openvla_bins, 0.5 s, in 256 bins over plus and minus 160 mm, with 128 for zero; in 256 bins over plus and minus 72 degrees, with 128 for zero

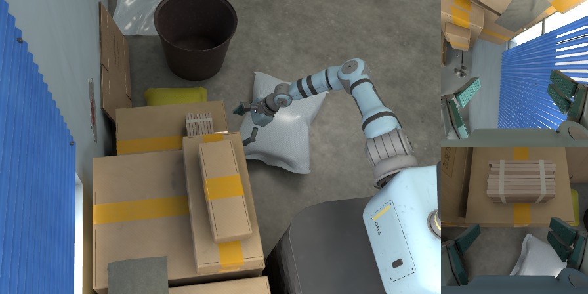R 70 -66 1544, -58 44 68, -14 -88 45, 120. L -3 408 682, -66 -44 61, -71 63 -31, 120. Camera 1773, 7 -46 -88

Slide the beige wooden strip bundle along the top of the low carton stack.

done
